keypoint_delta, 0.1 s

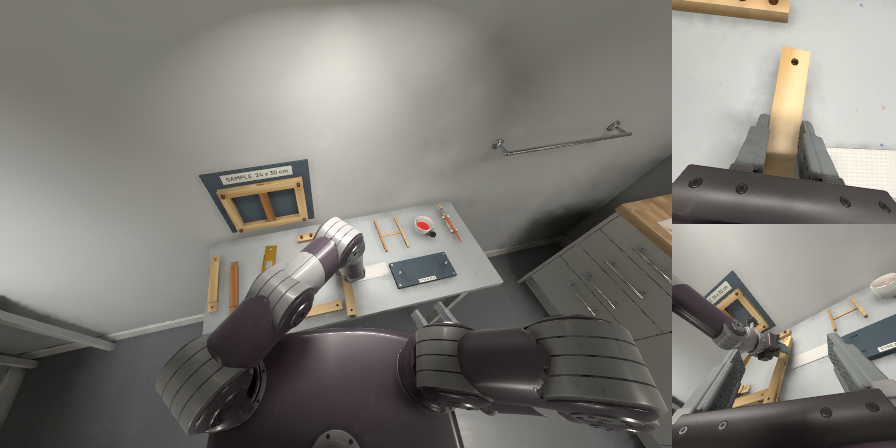R 267 732 225, -43 7 90, 84 41 36, 94. L 32 901 465, -9 84 54, 99 2 13, 33. Base. Camera 938, 0 80 59, 100 0 0

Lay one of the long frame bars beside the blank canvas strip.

R500500500500500500500500500 L500512500491500498511501501 B500500500
